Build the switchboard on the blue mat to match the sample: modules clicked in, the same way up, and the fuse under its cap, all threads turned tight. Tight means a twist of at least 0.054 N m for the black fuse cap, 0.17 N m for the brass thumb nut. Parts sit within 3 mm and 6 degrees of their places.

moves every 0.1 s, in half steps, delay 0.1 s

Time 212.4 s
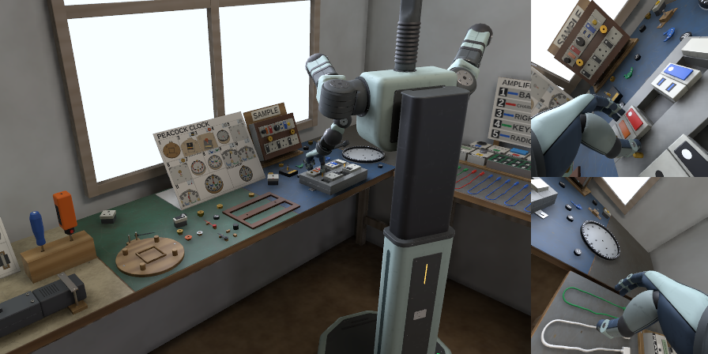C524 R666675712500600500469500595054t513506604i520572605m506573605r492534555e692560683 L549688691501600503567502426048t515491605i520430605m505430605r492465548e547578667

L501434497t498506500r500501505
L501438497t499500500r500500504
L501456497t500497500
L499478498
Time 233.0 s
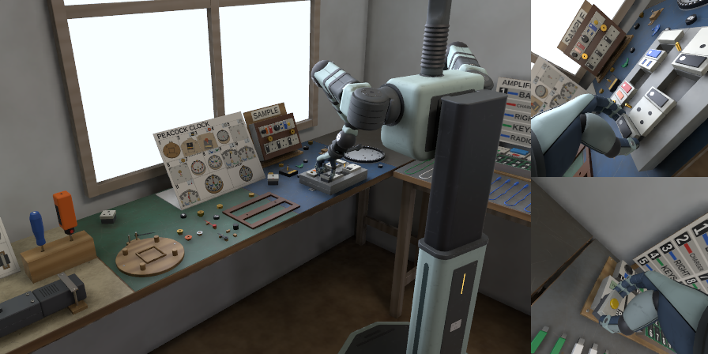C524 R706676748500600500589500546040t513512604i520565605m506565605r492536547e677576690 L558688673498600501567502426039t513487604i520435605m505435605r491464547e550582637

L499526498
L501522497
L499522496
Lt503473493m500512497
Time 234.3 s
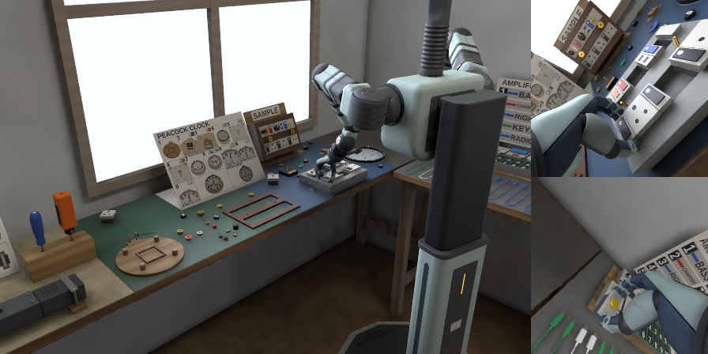C524 R690661744500600500577500563040t513512604i520565605m506565605r492536547e675559684 L558690673498600501567502426043t512490604i520434605m505434605r491464547e551584638

R378470465500452500500 L499484496t500504500i500495500m500495500
R369488464500448500500 L497468495t500499500i501500500m500499500r501502509
R366498464498446501500 L481450486t501497500i500501500m500501500r501502506
R365498462498446501500 L457436474r500501505
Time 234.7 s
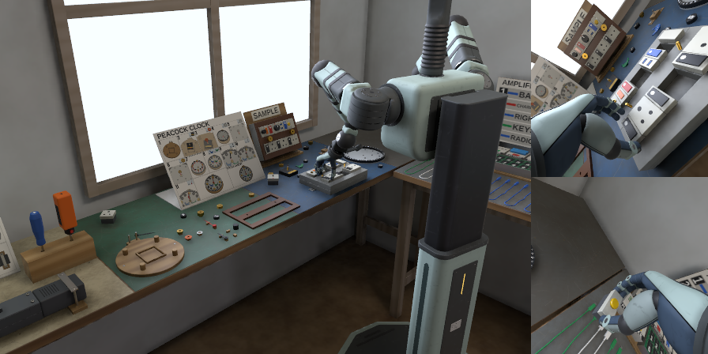C524 R664657737500600499548501588040t513512604i520565605m506565605r492536547e666551680 L556684672498600501567502426046t512490604i520432605m505432605r492466553e549578636

R365496462498446501500 L429440454t500498500r500500503e427438453
R363496461500446500500 L404456438499498498500t500499500i500501500
R363498461501448502500t501523495i499488498 L390478428
R365500462499448503500 L383492425
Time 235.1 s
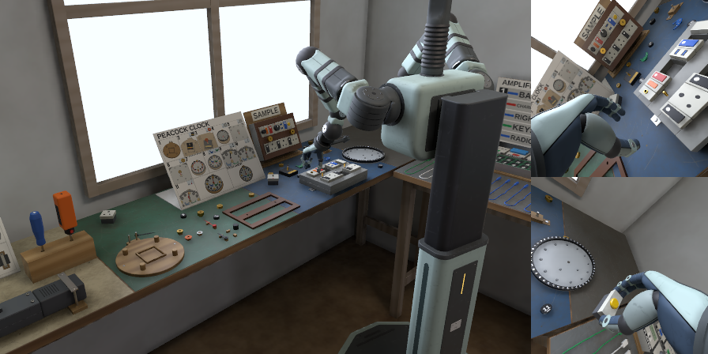C524 R634657730500600499511501599040t513512604i520565605m506565605r492536547e655549677 L538675660499600500567501426042t513488604i520433605m505433605r492466556e531567624

R367500463498446501500 L382498424
R369498464499446503500 L383498423
R370498463499446503500 L387506425501500497500e411504367
R373504464499448503500 L391516427e427520373
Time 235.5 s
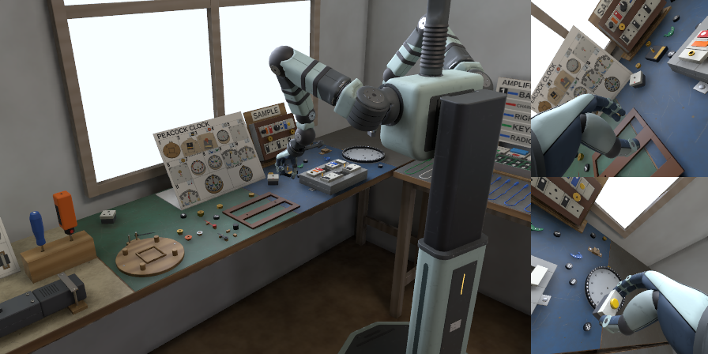C524 R606657722500600498471502596040t513512604i520565605m506565605r492536547e645550675 L513675645500600500568500426042t513488604i520433605m505433605r492466556e511565599

R381526468501452502500 L401538434e445538399
R394550473501458502500 L416556446
R414578477499464503500 L441556463498500501500
R430590483499470503500 L465540478
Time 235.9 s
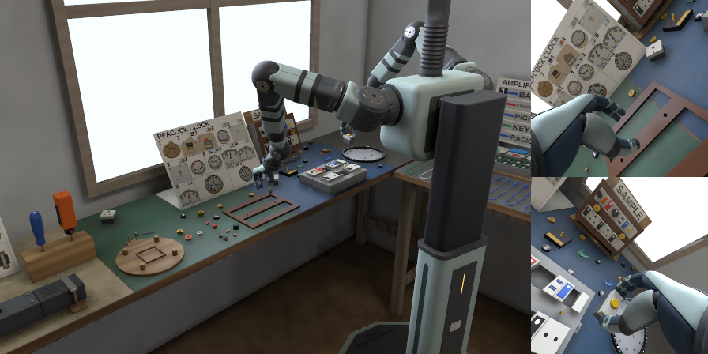C524 R582667716500600498442502582040t513512604i520565605m506565605r492536547e633560677 L495685633500600500568500426042t513488604i520433605m505433605r492466556e502574584

R452576487499480503500 L488520489
R472548490501488502500
R490520492501494502500
R499506496
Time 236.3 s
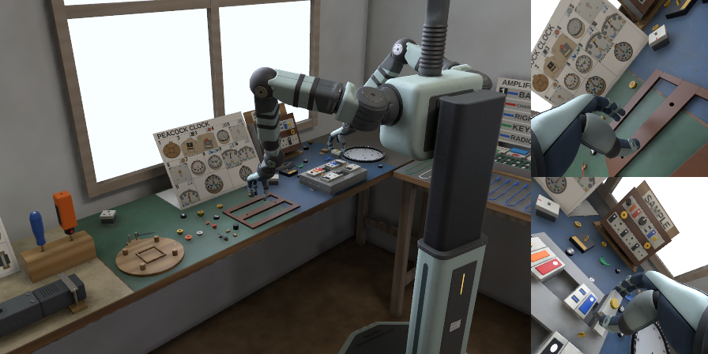C524 R574679714500600498434501575040t513512604i520565605m506565605r492536547e627571678 L493688632500600500568500426042t513488604i520433605m505433605r492466556e502576583

hold
hold
hold
hold
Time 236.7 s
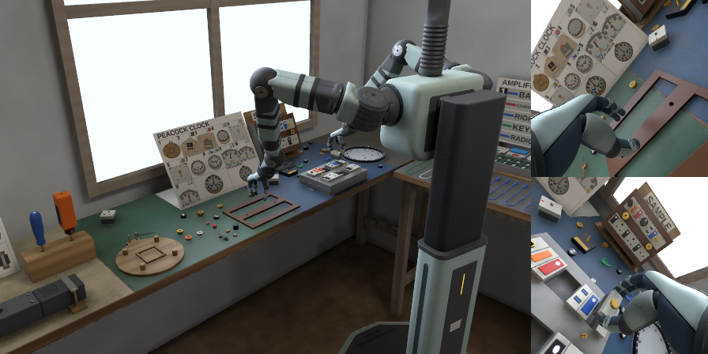C524 R574679714499600498434501575040t513512604i520565605m506565605r492536547e627572678 L493688631500600500568500426042t513488604i520433605m505433605r492466556e502576583

R504498499 L504498499
L506496501
R506498501
hold
hold
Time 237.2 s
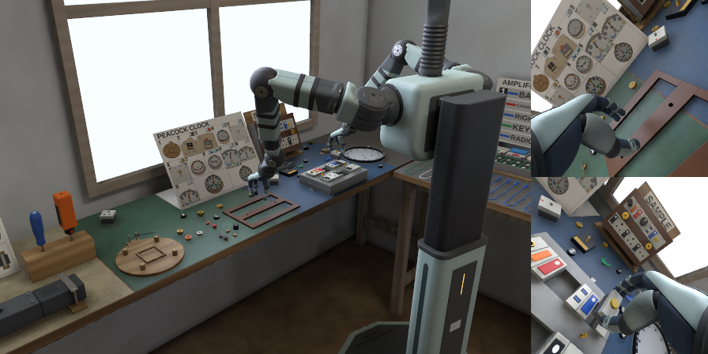C524 R575679715499600498434501575040t513512604i520565605m506565605r492536547e627572678 L493688632500600500568500427042t513488604i520433605m505433605r492466556e502576583

hold
R505502497500498500500
R508508497
R508516497502498499500
R506522498
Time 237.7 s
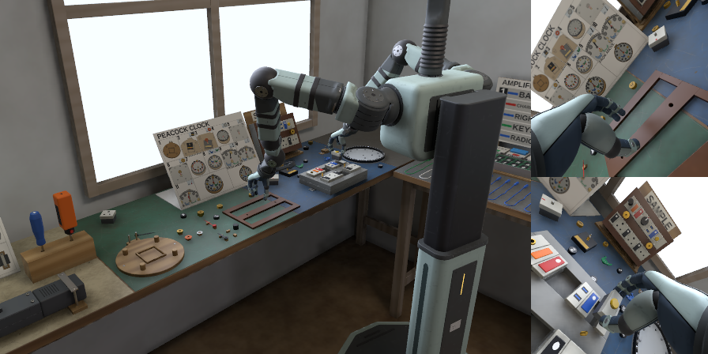C524 R576680714500600498433501574040t513512604i520565605m506565605r492536547e627573679 L493688632500600500568500426042t513488604i520433605m505433605r492466556e502576583

R506522498
R504520499
R502510499500500500500
hold
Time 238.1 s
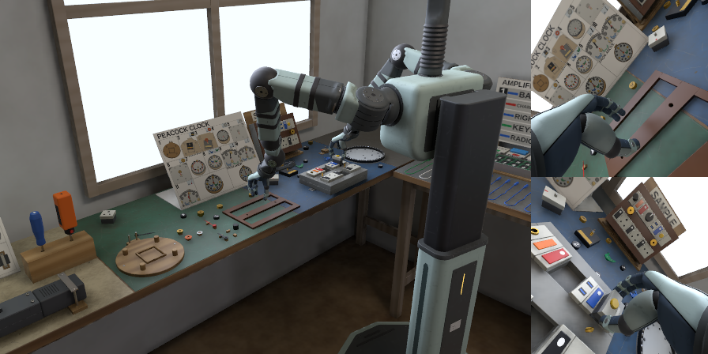C524 R576685714500600499433501574040t513512604i520565605m506565605r492536547e626576679 L493688632500600500568500426042t513488604i520433605m505433605r492466556e502576583

R503498498
hold
hold
R503502501
R503506501
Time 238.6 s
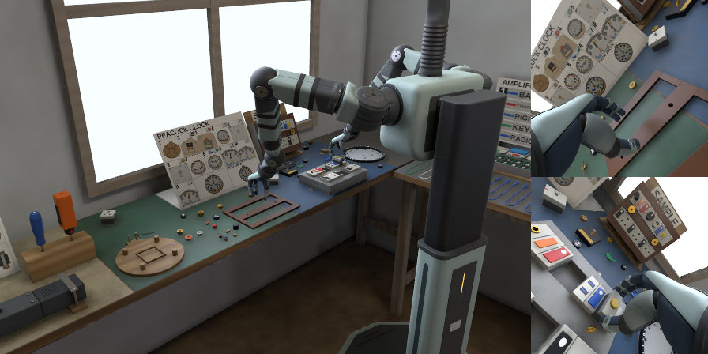C524 R576685714500600499433501574040t513512604i520565605m506565605r492536547e626577679 L493688632500600500568500426042t513488604i520433605m505433605r492466556e502576583

R504508499500502500500
R504506499
hold
hold
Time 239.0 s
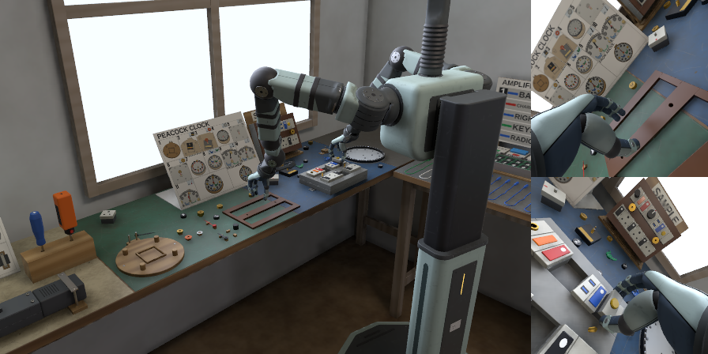C524 R576687714500600499433501574040t513513604i520565605m506565605r492536547e626578679 L493688632500600500568500426042t513488604i520433605m505433605r492466556e502576583

hold
R503504498
R503510498
R503516498
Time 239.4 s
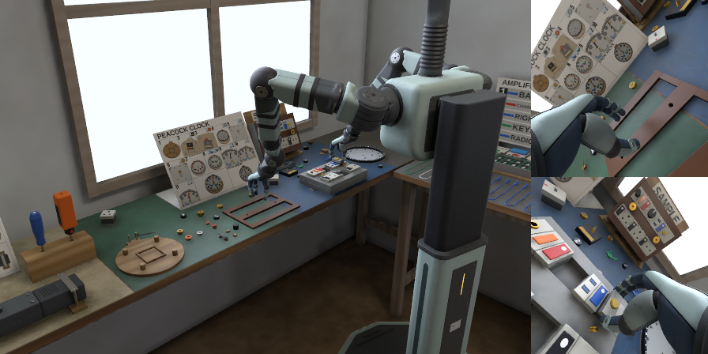C524 R576688714500600499433501574040t512513604i520565605m506565605r492536547e626579680 L493688632500600500568500426042t513488604i520433605m505433605r492466556e502576583

R503520498
R503524498
R503524498
R503522498
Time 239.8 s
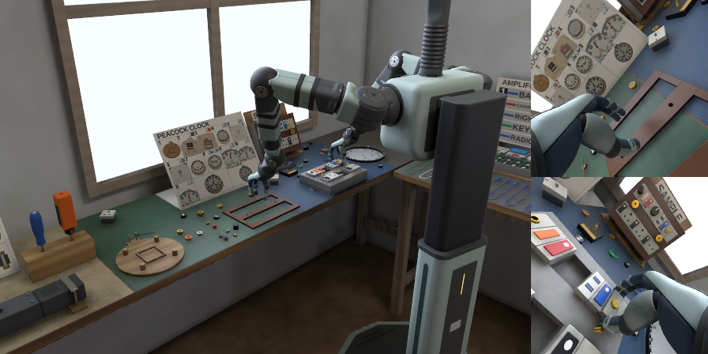C524 R576690714500600499433500574040t512512604i520564605m506564605r492536547e625582680 L493688632500600500568500426042t513488604i520433605m505433605r492466556e502576583

R506522498t502525494m499490498
Rm499489498
Rm499489497
hold
Ri499488498
Rt502519497i499491499m500492498
R505512497t501507500i500497500m500497500 L506500501
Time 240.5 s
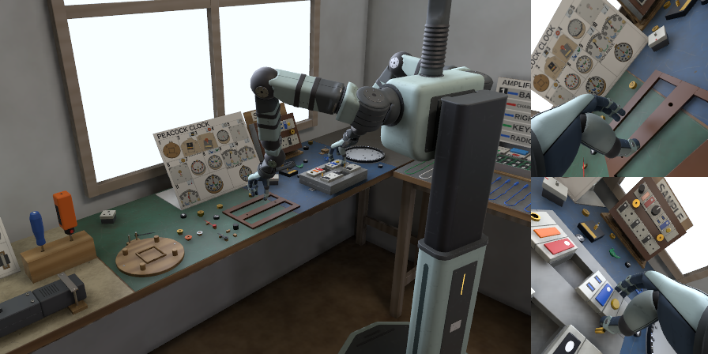C524 R576691715500600499433500574039t512512604i520564605m505564605r492536547e625583680 L493688632500600500568500427042t513488604i520433605m505433605r492466556e502576584

R505508497t500499500i500501500m500501500 L507502500
R505504497 L509504499
R507500495i500502500m500501500 L511502498
Rt500499500i500502500m500501500
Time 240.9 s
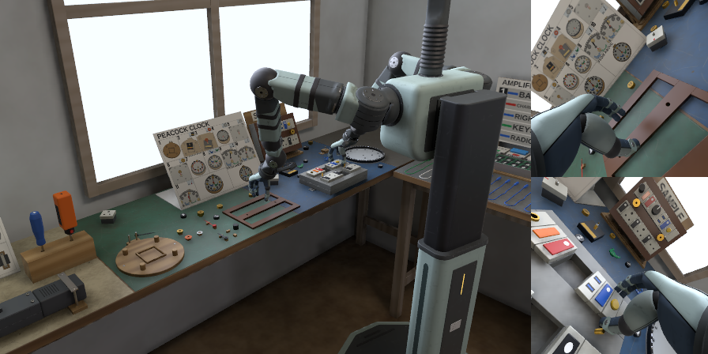C524 R576691715500600499433501574042t512511604i520565605m505565605r492536547e625582680 L494689632500600500568500426042t513488604i520433605m505433605r492466556e502576584

R507498495t500496500i500503500m500503500
R505486497t500492500i500506500m500508500r500499502
R505472497t501491499r500498505
R505446497m500503500r500498506
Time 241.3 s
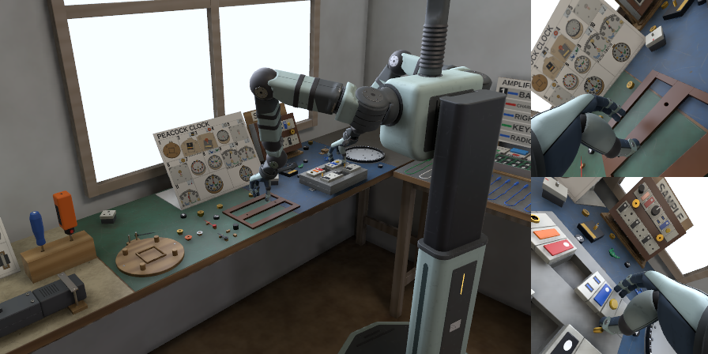C524 R576688715500600499433501574050t512509604i520571605m505572605r492535549e626579679 L495689632500600500568500426042t513488604i520433605m505433605r492466556e502576584

R505430497t501493499
R503436501t501499500r500500503
R502456499t500502501r500500502e512470496
R502476499t500503501e508488502
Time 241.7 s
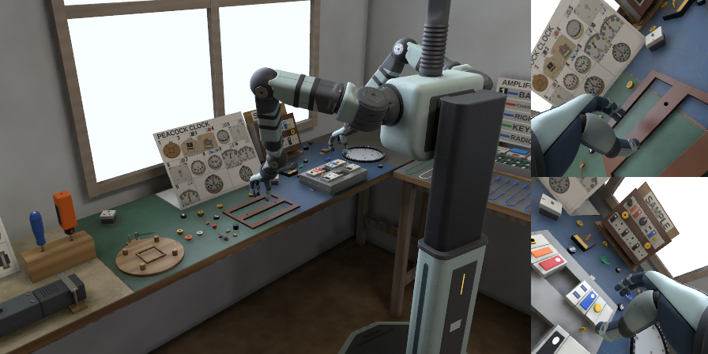C524 R576676714500600499433501574056t513504604i520572605m505572605r492534554e628569678 L495689631500600500568500427042t513488604i520433605m505433605r492466556e502576584

hold
R503498501t500502500
hold
hold
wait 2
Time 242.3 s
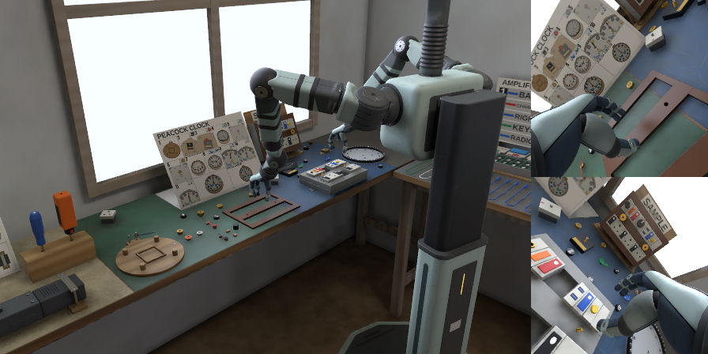C524 R576675714500600499433501574053t513507604i520572605m505572605r492534555e629568678 L495689631500600500568500426042t513488604i520433605m505433605r492466556e502576584

L502498499
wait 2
L502504499
L501514497500498500500
L501526497
L500534500
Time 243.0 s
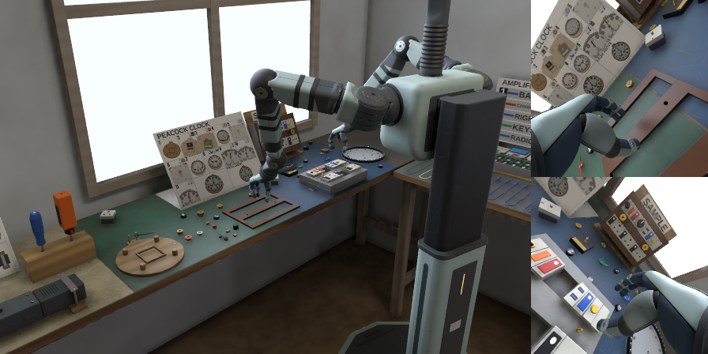C524 R576675714500600499433501574053t513507604i520572605m505572605r492534555e629568678 L494691631500600500568500427042t513488604i520433605m505433605r492466556e502579585

L502540499
L502540499
L499530498
L500518500
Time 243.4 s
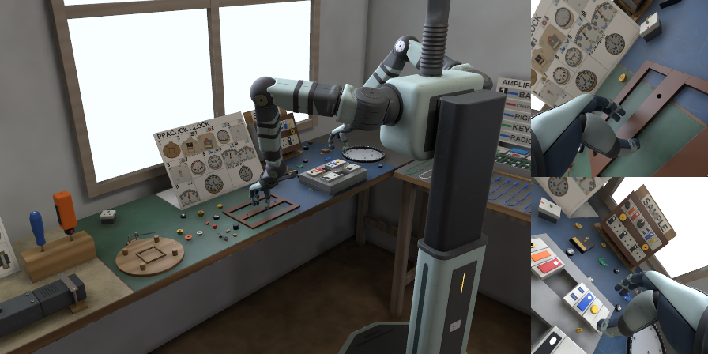C524 R576675714500600499433501574053t513507604i520572605m505572605r492534555e629568678 L494700631500600499568499427042t513488604i520433605m505433605r492466556e502586589

hold
L503504498
L503504498t500497500i500504500m500503500
Lt500494500i500507500m500507500
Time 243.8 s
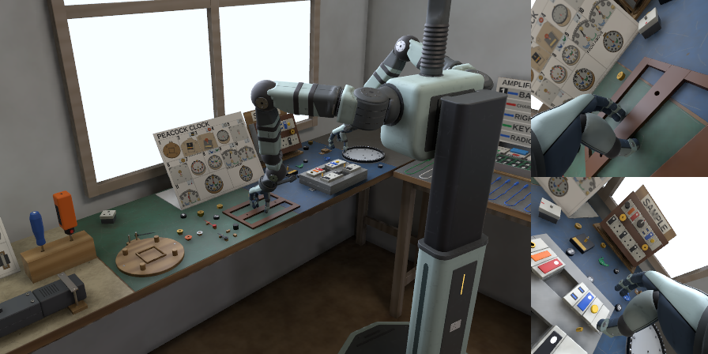C524 R576675714500600499433501574053t513507604i520572605m505572605r492534555e629568678 L494701632500600500569500427041t513488604i520434605m505433605r492466556e502586589

Lt500490500i500510500m500510500
Lt500496500i500503500m501502500
Lt501485498i499507499m500505499r500500498
Lt503473492i499513497m500511496
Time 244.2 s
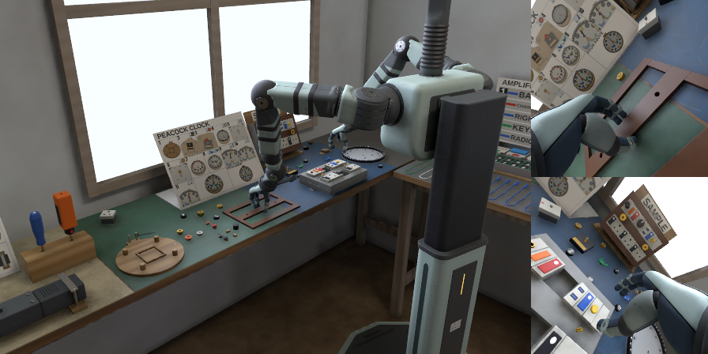C524 R576675714500600499433501574053t513507604i520572605m505572605r492534555e629568678 L494700632500600500569500427031t512483605i520439605m505440605r492466556e502586589

Lt504465486i498518495m499515494r500500497
L501504497500498500500t504469487m499515494
L502502496t504469487i498517495m499517494r500500498
L502498496r500500498
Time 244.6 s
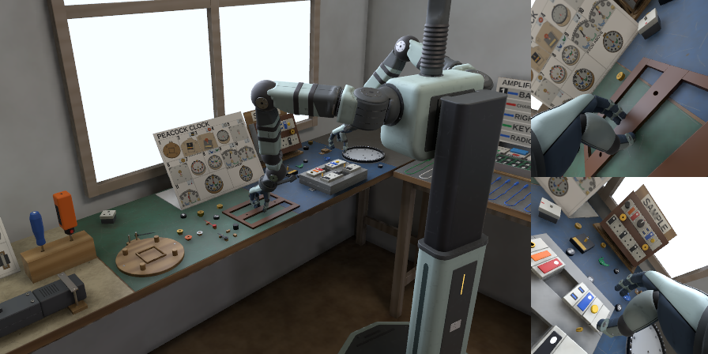C524 R576675714500600499433501574053t513507604i520572605m505572605r492534555e629568678 L494701632500600501569500428023t512478604i519442605m504442604r492466553e502587589

L502486496r500500498
L502466496
L502446499t503469486r500500498e499460477
L502430499t502470487i499516495m500515493r500500498e500448468
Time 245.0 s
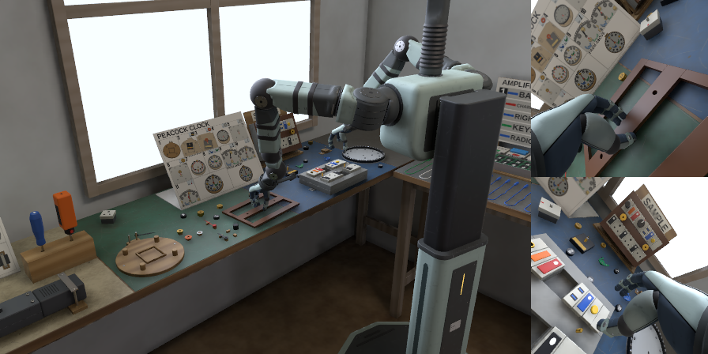C524 R576675714500600499433501574053t513507604i520572605m505572605r492534555e629568678 L494696631500600500569500428023t513478604i519442605m504443605r492466551e501581586

L502422499e504442468
L503422501t502472488i499515495m501514494r500499498e508442470
L503436501t502472489
L502454499t502473489i498514496
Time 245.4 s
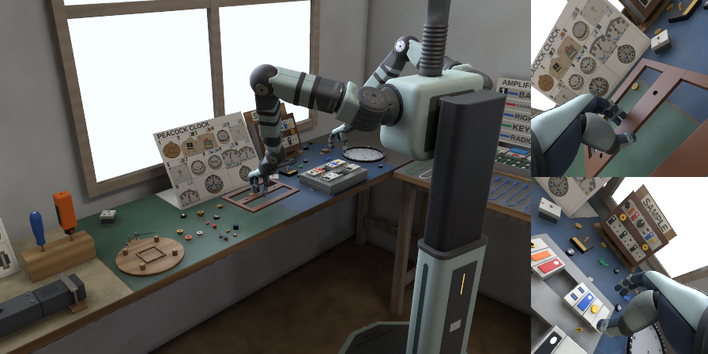C524 R576675714500600499433501574053t513507604i520572605m505572605r492534555e629568678 L494681631500600500569500428023t513478604i520443605m505443605r492465548e503570579

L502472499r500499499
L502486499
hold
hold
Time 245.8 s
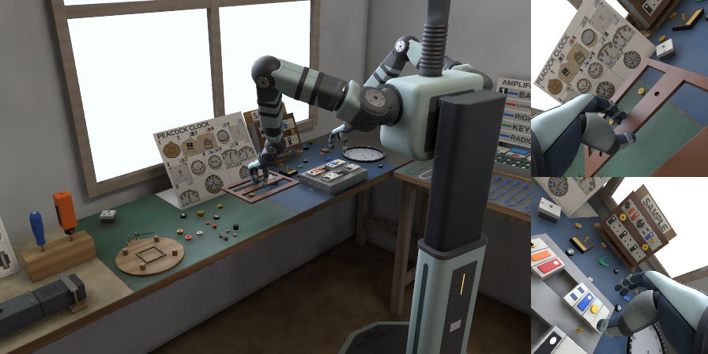C524 R576675714500600499433501574053t513507604i520572605m505572605r492534555e629568678 L494676631500600500569500428023t512478604i520443605m506443605r492464547e503567577

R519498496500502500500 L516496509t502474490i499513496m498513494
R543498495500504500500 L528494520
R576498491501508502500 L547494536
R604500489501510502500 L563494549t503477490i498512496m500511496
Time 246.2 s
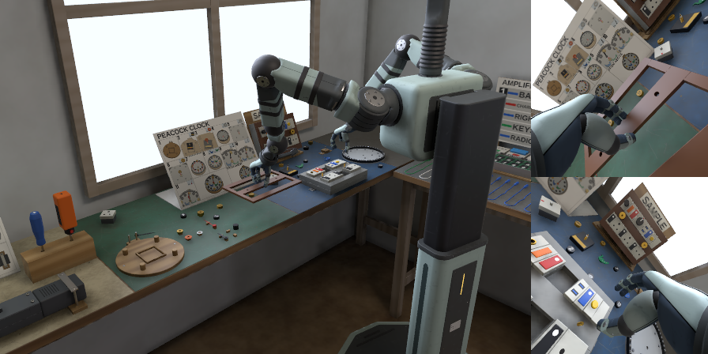C524 R582675714500600499435501576053t513507604i520572605m505572605r492534555e633565679 L497676634500600500569500428000t513463600i519451603m504451601r492464547e505566584

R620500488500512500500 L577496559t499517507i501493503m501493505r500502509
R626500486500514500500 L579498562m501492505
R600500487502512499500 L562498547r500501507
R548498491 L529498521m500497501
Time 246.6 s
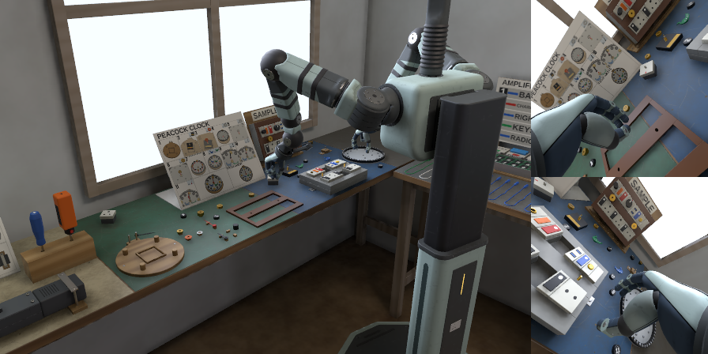C524 R607675711500600499442500582053t513507604i520572605m505572605r492534555e646561682 L512675647500600500569500427012t513472604i520447605m505447605r492466555e512566602

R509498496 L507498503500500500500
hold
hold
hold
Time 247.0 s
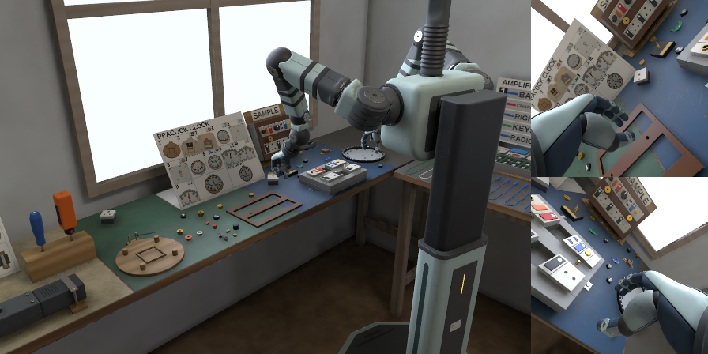C524 R609675710500600500443500582053t513507604i520572605m505572605r492534555e647560683 L514675648500600500569500428018t512476605i520446605m505446605r492466556e513566603

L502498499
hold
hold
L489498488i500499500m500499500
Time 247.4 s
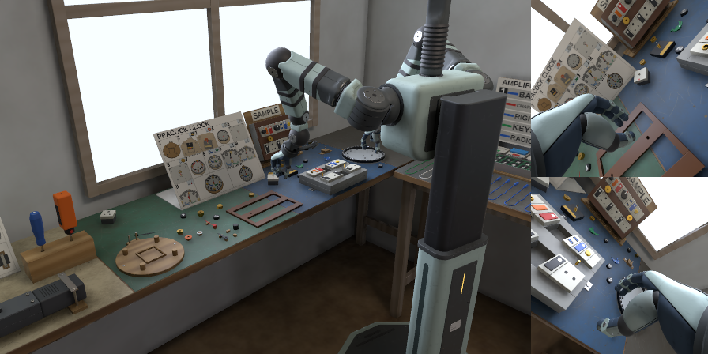C524 R610675711500600500443500582053t513507604i520572605m505572605r492534555e647560683 L514675648500600500569500428018t512476605i520446605m505446605r492466556e513566603

L474500477t500504500i500496500m500496500
L456510460500498500500t500508500i500492500m500492500
L442524450t500510500i500490500m500490500
L442542450t500509500i500492500m500492500
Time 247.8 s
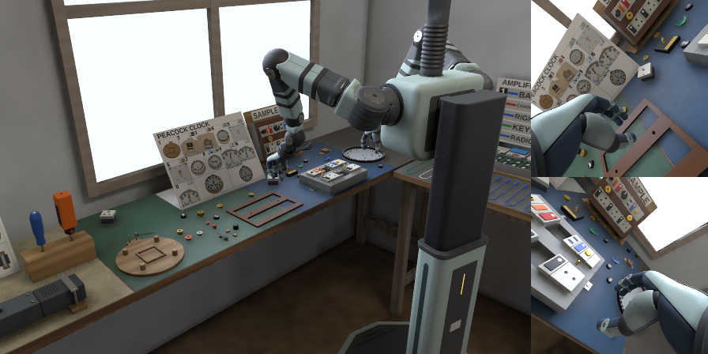C524 R610675711500600500443500582053t513507604i520572605m505572605r492534555e647560683 L507677642500600500570500428028t512481605i520440605m505440605r492466556e508567594

L450554456t500505500i500495500m500495500
L467550469
L481536484500498500500
L494518492
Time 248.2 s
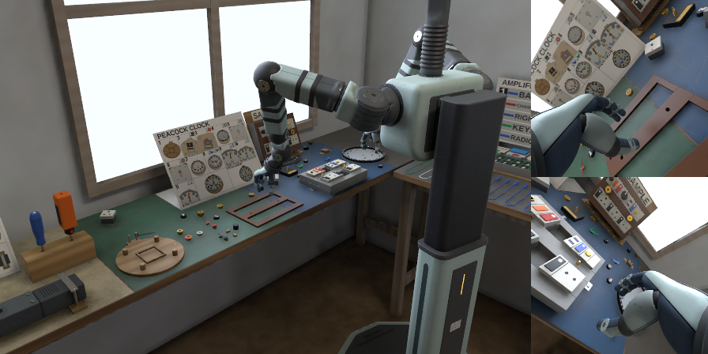C524 R609675710500600500443500582053t513507604i520572605m505572605r492534555e647560683 L497687635500600500570499428041t512487605i520434605m505433605r492466556e504575589

L501504497
hold
hold
L502506499
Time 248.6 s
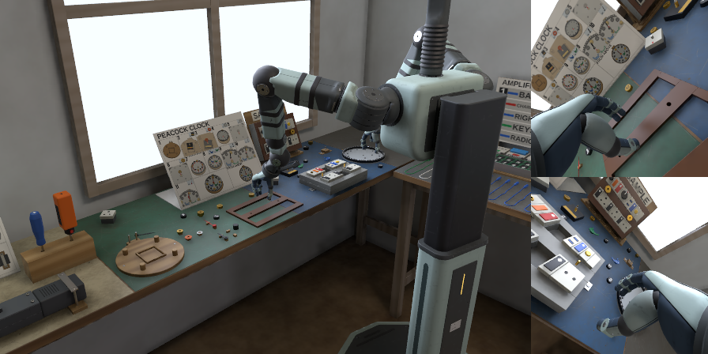C524 R610675711500600500443500582053t513507604i520572605m505572605r492534555e646560683 L497689634500600500570499429041t512488605i520434605m505433605r492466556e504576589

L502514499
L504526499
L504536499
L503540498
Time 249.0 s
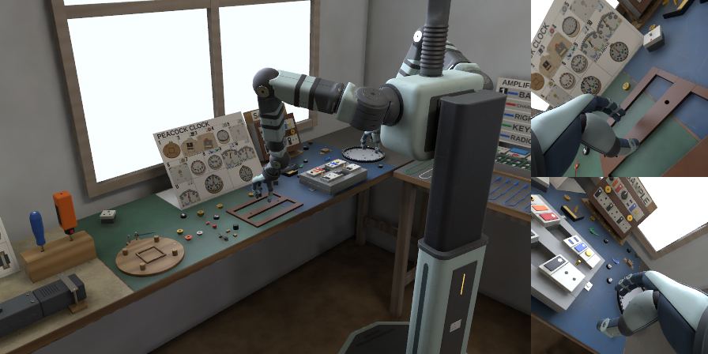C524 R610675711500600500443500582053t513507604i520572605m505572605r492534555e646560683 L497693634500600500570499429041t512488605i520434605m505433605r492466556e503581592

L502538499503500501500
L502530499
L503518498
L502508499
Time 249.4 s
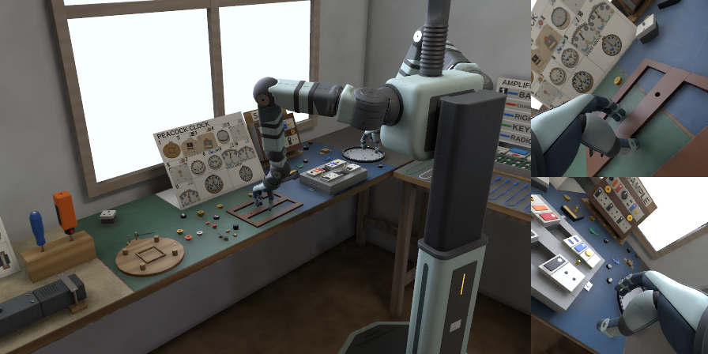C524 R610675711500600500443500582053t513507604i520572605m505572605r492534555e646560683 L497700634500600501570500429042t512488605i520434605m505434605r492466556e504586594

Lt501494500i500503500m500503500
Lt501491500i500507500m500507500
Lt501488500i500510500m500510500
Lt502493499i500502500m500502500
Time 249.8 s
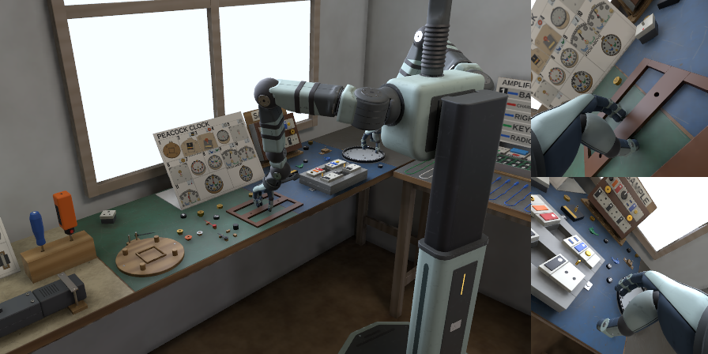C524 R610675711500600500443500582053t513507604i520572605m505572605r492534555e646561683 L497700634500600501570500429037t511487605i520437605m505438605r492466556e504586594

Lt503477495i499508498m500506498r500500498
Lt505465488i498513496m500512495
L501504497t505464486i498516495m499514494r500500497
L501500497i498516495m499515494e497500492
